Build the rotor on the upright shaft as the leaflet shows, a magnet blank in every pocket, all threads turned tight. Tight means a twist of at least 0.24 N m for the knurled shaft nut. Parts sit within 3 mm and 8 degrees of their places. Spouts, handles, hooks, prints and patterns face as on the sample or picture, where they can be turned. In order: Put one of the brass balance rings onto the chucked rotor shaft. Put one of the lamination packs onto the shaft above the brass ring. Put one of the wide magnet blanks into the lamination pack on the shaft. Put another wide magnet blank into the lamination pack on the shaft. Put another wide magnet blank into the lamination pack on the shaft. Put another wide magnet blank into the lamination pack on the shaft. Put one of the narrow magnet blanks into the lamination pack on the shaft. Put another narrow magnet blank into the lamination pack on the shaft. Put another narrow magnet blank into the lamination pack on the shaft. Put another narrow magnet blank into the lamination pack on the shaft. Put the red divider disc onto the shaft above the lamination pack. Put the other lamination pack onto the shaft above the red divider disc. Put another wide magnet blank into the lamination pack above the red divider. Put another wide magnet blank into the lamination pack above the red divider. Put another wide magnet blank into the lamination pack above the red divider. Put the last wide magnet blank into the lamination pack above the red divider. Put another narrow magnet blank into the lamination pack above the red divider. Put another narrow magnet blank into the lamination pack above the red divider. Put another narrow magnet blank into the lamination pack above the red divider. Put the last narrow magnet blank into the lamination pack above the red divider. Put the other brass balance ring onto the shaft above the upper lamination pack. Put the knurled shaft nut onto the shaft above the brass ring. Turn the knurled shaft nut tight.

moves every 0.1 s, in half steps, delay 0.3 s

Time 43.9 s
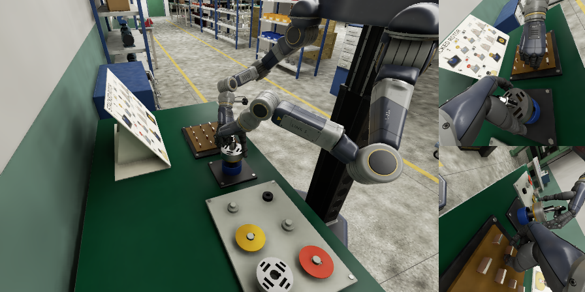C535 R499636456462592486535500406010t515529624i515565625m506543574r490540566l478539559e549588550 L507618414500600501580500440091t515506625i524401626m507400626r490458559l478460554e589588355

R508438485500512500500m500500497r500500497l500500498 L502444500
R513424467500520502500m500500497r500500497l500500498 L507422491
R518416452500528502500m500500497r500500497l500501498 L512416478r500501501l500500501
R522412438500532500500 L530432448e515472467
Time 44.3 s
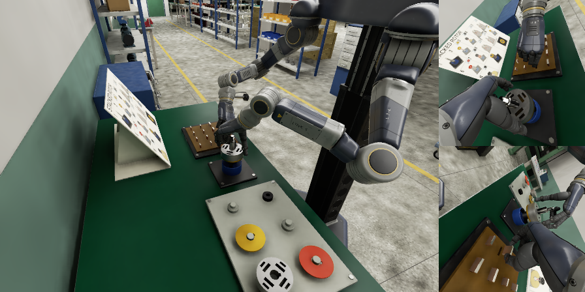C535 R499630456462592486534500406008t515531624i515564625m506544570r490540562l479539556e548587550 L507616414500600501580500440091t515507625i524400626m506400625r490459564l478460558e589587355

R523416431500532500500m500500497r500501498l500501498 L545458419r500500501e551488463
R526422425500532500500 L551482404e572504470
R527428420500534500500 L552498402e580512480
R528436416500534500500m500501498r499501499l500501499 L555510404e581516488
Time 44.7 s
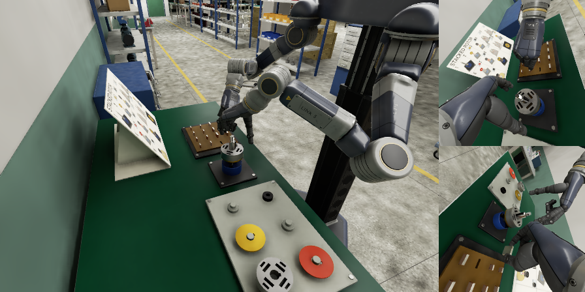C535 R502611445460591495513500401008t515531624i515563625m506544566r491540559l479540553e539585545 L512599406500600500580500440091t515507625i524400626m506400625r490460566l478461560e587581350

R532448412500532500500 L555516406e579518497
R533480407498532500500 L553522406e573516502
R532514412498532500500r500501499 L551524406e568512505
R524550437500530500500 L551528406e562512508
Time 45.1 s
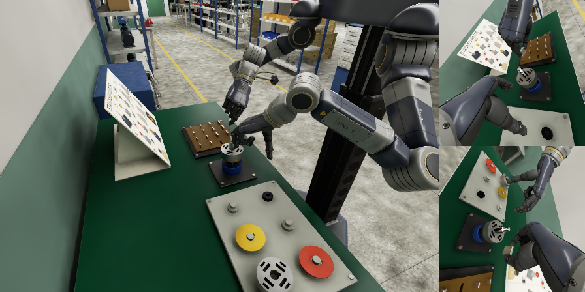C535 R507597430459591504491501400008t515531624i515563625m506544564r490541557l478541552e522581524 L521598387500600501580501440091t515507625i524400626m506400625r490460566l478461560e605583345

R514572465500526500500 L552530408e555510511
R506568489498518500500 L550534411e549506512
R504548499498510500500 L548536413e542504511
R501526504 L548540413e534502509
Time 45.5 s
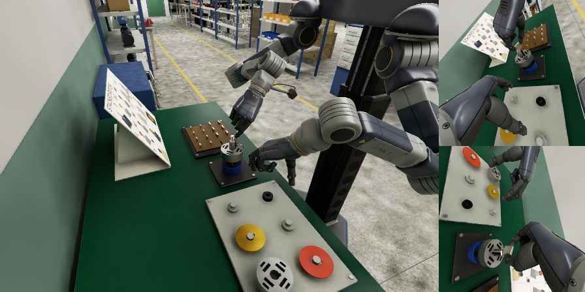C535 R513602411462591515466501406008t515531624i515563625m506545563r490542556l478542551e517579500 L534605363500600501580501440091t515507625i524400626m506400625r490460566l478461560e620587347

L548544413e527500506
L547548415498498500500e523500504
R502498502 L545552417e516498501
L539554429
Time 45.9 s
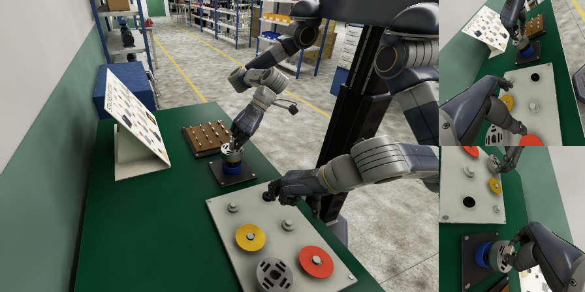C535 R513611411463591517459500409008t515531624i515563625m506545563r490542556l478542551e520584498 L543612346500600501580501440091t515507625i524400626m506400625r490460566l478461560e630588350

L531556444
L519556468
L510550488
L504540499
